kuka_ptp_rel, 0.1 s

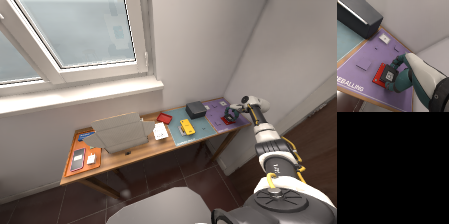R joints 30 53 55 64 -60 -32, 480 -646 43, 0 0 -100, 100 0 0, 50, tips 15 14 124, 24 79 125, 6 79 125, -10 42 56, -22 42 51. Torso joints 306. Base. Camera 102 -33 647, 66 -23 -71, -32 -95 2

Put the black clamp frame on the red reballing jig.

GRIP(35.4)
SET_thumb({thumb_x 0.0, thumb_y -5.0, thumb_z 0.0})
SET_index({index_x 0.0, index_y 1.0, index_z 0.0})
SET_middle({middle_x 0.1, middle_y 2.2, middle_z 0.1})
